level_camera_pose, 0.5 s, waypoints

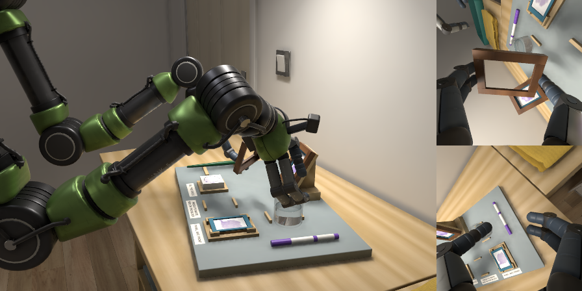R 138 289 659, 48 87 12, -26 27 -93, 54, tips 0 -36 133, 12 35 135, -12 35 135. L 65 297 904, 68 47 -56, -17 84 51, 99, tips 0 57 145, 12 -59 147, -12 -59 146. Base. Camera 1310, -1 30 95, 100 2 0
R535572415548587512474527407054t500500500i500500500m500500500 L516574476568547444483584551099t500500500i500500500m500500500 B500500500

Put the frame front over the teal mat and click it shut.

Rm500501501 L513576466539564434526561575084t500453493i500540497m500541497
